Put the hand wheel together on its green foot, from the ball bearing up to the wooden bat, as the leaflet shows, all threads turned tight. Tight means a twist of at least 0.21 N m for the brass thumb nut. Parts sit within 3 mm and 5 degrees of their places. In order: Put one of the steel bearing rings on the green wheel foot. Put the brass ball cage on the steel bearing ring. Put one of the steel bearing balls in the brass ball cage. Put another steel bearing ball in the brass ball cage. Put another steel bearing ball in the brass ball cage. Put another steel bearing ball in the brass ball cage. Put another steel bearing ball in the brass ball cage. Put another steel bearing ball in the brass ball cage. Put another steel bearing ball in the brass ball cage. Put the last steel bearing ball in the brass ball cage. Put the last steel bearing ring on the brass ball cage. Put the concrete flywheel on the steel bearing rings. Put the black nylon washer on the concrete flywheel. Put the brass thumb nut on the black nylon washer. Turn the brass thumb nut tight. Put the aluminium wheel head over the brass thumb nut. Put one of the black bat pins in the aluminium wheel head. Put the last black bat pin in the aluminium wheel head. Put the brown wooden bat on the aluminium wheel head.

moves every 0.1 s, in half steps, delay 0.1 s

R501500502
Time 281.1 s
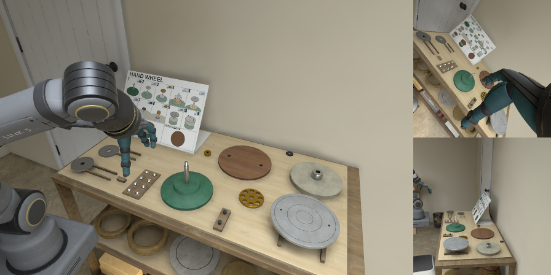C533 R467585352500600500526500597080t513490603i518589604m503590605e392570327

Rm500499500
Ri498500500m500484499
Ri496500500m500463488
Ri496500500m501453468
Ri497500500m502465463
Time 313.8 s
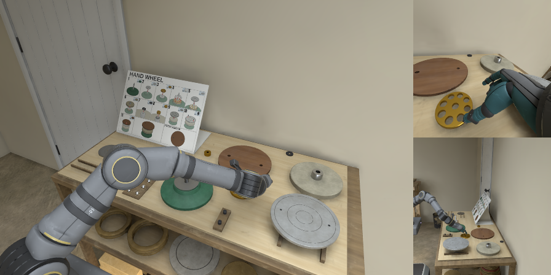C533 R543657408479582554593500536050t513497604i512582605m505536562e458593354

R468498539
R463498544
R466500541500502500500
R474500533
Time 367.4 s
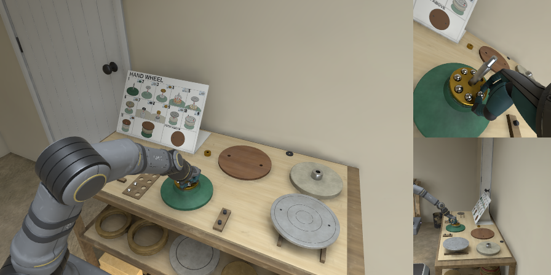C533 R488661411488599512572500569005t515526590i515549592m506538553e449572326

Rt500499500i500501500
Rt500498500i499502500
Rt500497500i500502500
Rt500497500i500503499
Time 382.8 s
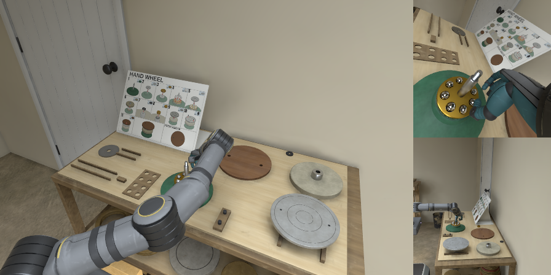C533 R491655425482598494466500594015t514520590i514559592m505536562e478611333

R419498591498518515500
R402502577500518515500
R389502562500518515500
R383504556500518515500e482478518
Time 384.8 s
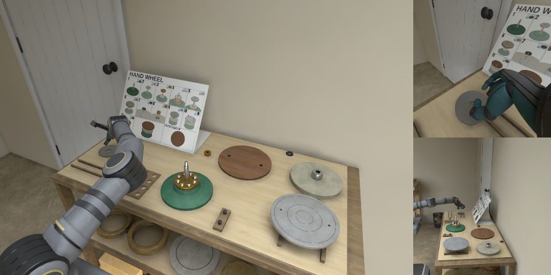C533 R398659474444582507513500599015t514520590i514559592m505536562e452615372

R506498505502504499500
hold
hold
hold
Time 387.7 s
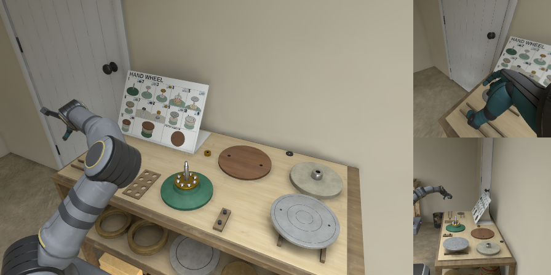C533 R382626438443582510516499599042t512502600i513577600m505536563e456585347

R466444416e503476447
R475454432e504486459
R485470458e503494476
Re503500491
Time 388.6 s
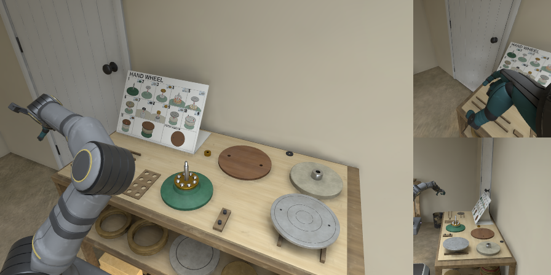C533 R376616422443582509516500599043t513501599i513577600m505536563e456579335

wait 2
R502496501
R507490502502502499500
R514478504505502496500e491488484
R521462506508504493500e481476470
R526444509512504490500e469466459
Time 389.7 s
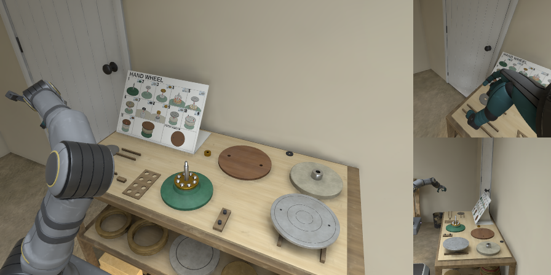C533 R382604424450585518518490598043t513501599i513577600m505536563e449572327

R487446520513500475500e392460466
R474468531509496474500e381468486
R461496545505492474500e374480511
R458528561499490477500e377492537
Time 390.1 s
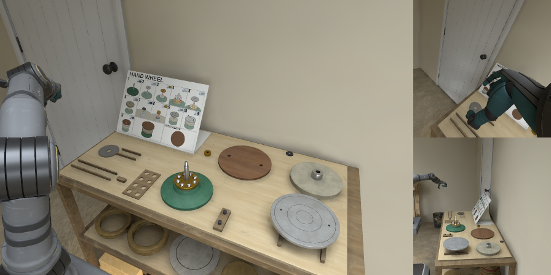C533 R381594428462589525516480597043t513501599i513577600m505536563e431565320

R459562579494488481500e385506564
R469592593488488487500e403520588
R485620603484488494500e424534608
R505638607482490503500e452546619
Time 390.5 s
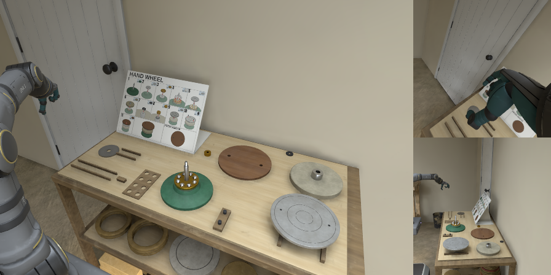C533 R374602440473594520507481598043t513501599i513577600m505536563e410565330

R525648605483494511500
R543648600485498519500
R559642591487502527500
R570630581492506530500
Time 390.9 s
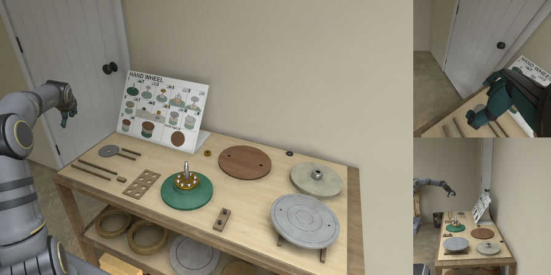C533 R376628458469595508503493600043t513501599i513577600m505536563e404575351

R577614569495510531500
R575596557498512528500e551562564
R570578544499514525500e546554549
R560560534501512523500e540544536
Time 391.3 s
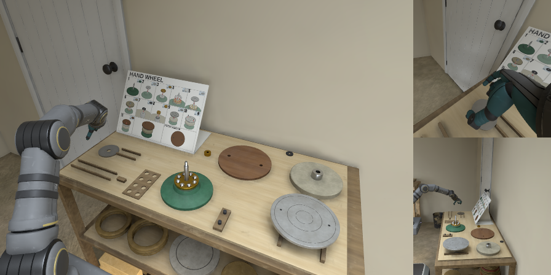C533 R388649471453588505508499600043t513501599i513577600m505536563e413587367

R547542524501510516500
R531524514501506510500
R516510506502504506500
hold
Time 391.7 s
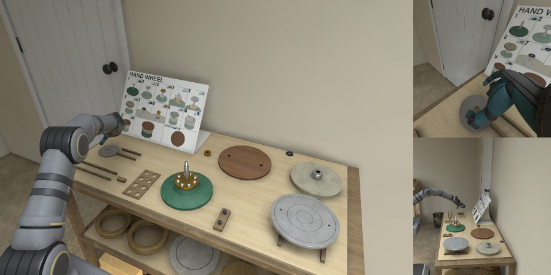C533 R396658476444583508515500599043t513501599i513577600m505536563e419593372

hold
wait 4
R501498498
hold
hold
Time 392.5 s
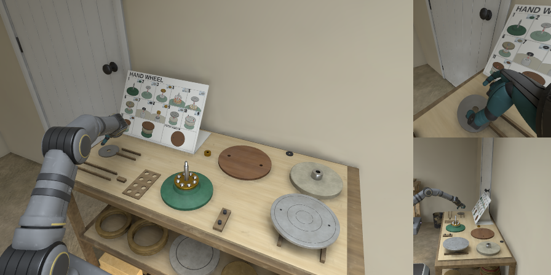C533 R397658476443582509515500599043t513501599i513577600m505536563e419593373

hold
R501518498t500497504i500505505
R501538498t501496505
R501556498t502497504
R501560498
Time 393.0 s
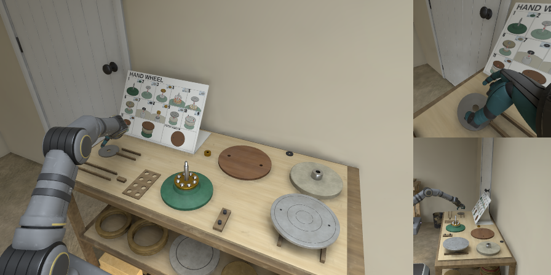C533 R397661476443582509515500599048t513498603i513582604m505536563e420594373

R501554498t499499501
R502540499
R502522499
R502508499
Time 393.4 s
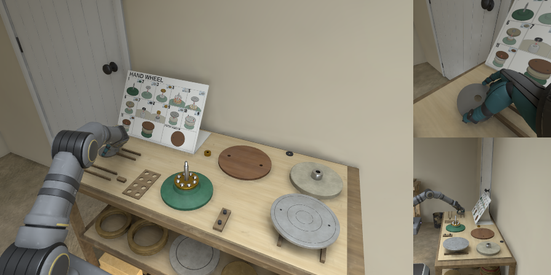C533 R397671476443582509515500599050t513496605i513582605m505536563e422598375

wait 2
R500504500i499500500
R500506500t498501499
hold
Rt498502499
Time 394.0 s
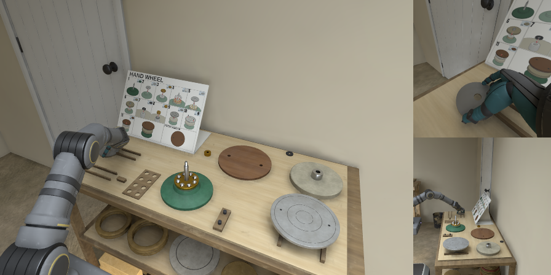C533 R397671476443582509515500599051t514496604i513582605m505536563e423599376

R499506498498500499500t497502500
hold
Ri498500500
R502504499
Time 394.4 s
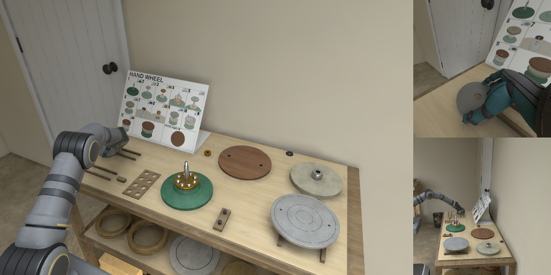C533 R397671476444582509516500599051t513496604i513582605m505536563e422599376

hold
Rt498503500i499497499
R502506499t500506496i500491491
Rt500511489i500489487
Rt500511494i500491498m500500499
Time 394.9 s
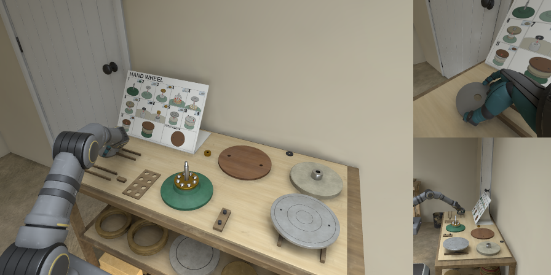C533 R397672476444582509515500599048t515498602i513581600m505536563e422599376

Rt498512503i501488509m500500498
Rt497512508i501480511m500500497
Ri501479506m500500497
Rt499512501i501479499m500500497
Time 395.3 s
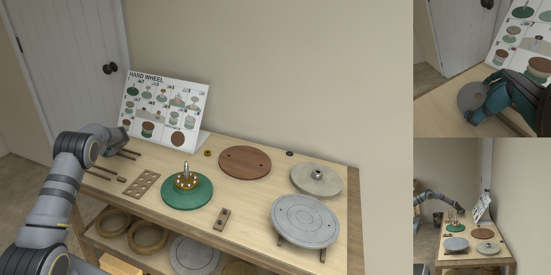C533 R397671476444582509516500599046t514501604i513582605m505537560e422599376

Rt499514497i500482497m500500497
Rt499515497i500483497
Rt499516498m500500497
hold
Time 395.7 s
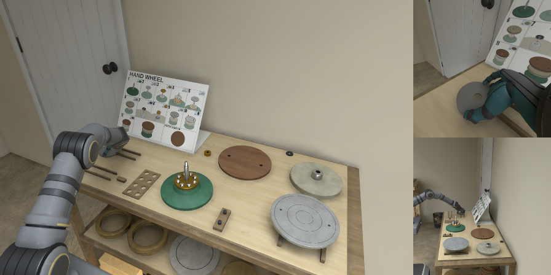C533 R397672476444582508515500599046t515501604i513583602m505537557e422599376

hold
R500488500t498512498m500500498
R500470500
R500446500
R502430499t498511498m500501499
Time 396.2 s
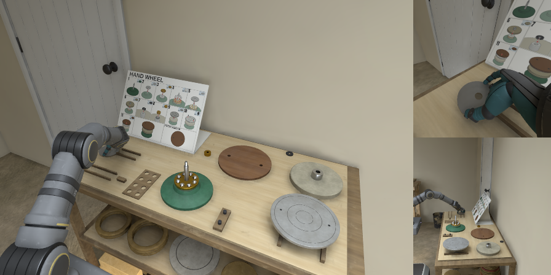C533 R397670476444582508515501599045t514503604i512584602m505537554e422598375

R502422499
R502422499
R502444499
hold
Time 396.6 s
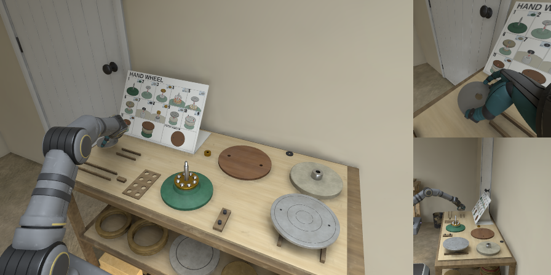C533 R397658476444582508516500599045t513503604i512584602m505538553e420593372

hold
hold
hold
B501498500
B502492500
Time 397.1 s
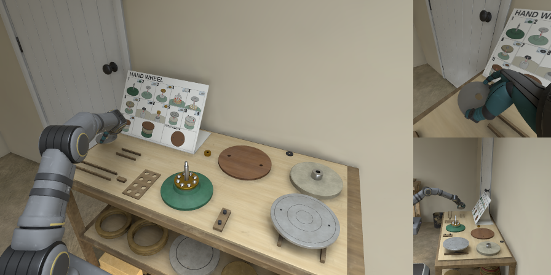C533 R397655476444582508515501599045t513503604i512584602m505538553e419592371

B505482500
B508472500
R506496498 B511464500
B513456500
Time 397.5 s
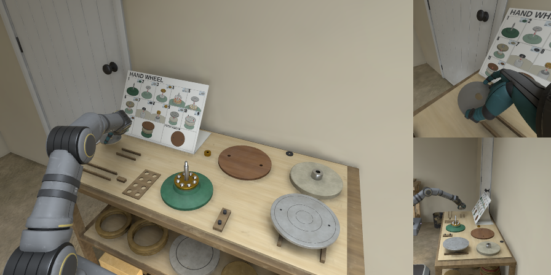C533 R404655475444582508515500599045t513503604i512584602m505538553e426592370

B515449500
B517442500
B519437501
B520434501
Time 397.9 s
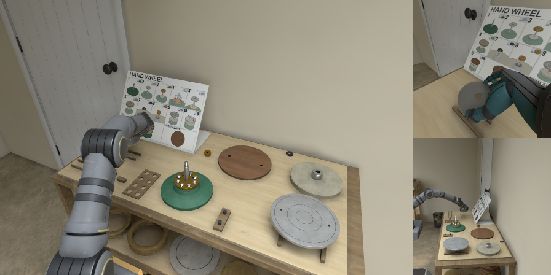C533 R425655472444582508515501599045t513503604i512584602m505538553e447592368

B520432500
B521431500
B521431500
B520433500
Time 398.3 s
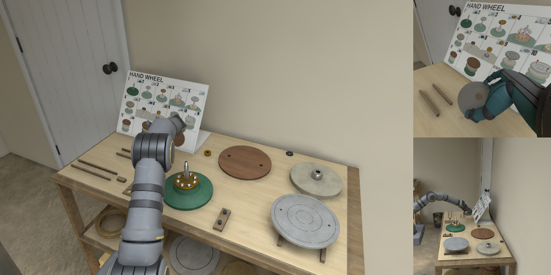C533 R454655468444582508515501599045t513503604i512584602m505538553e476592364

B519437500
B517441501
B516447501
B514454500
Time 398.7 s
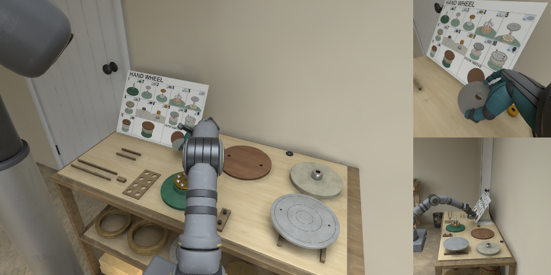C533 R481655465444582508515501599045t513503604i512584602m505538553e503592361

Rt500510498i501478500 B511462500
B508471500
B506480500
B504489500
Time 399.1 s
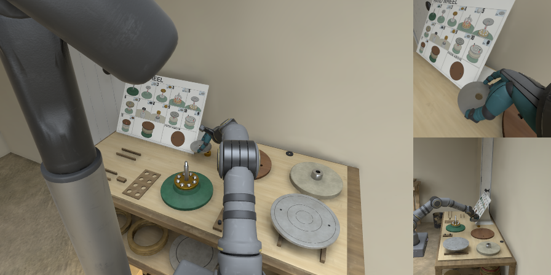C533 R498655463443582508515501599045t513503604i512584602m505538553e520592358

hold
hold
hold
hold
